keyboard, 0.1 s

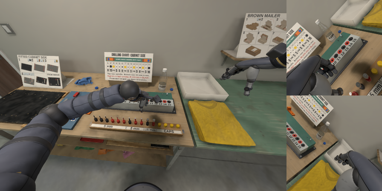R 398 243 348, 0 100 0, -18 0 98, 96, tips 15 -12 123, 21 106 124, 4 106 125, -13 107 122, -28 104 102. L 2 415 370, 0 100 0, -37 0 -93, 38, tips 15 -20 124, 21 -72 126, 4 -73 125, -12 -73 122, -27 -77 109. Base. Camera 580, 0 66 75, 100 0 0

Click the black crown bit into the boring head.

L> d6 f13 s5 e1 x7 thumb 0 4 0 index 0 2 0 middle 0 3 0 ring 0 3 0 little 0 -1 0
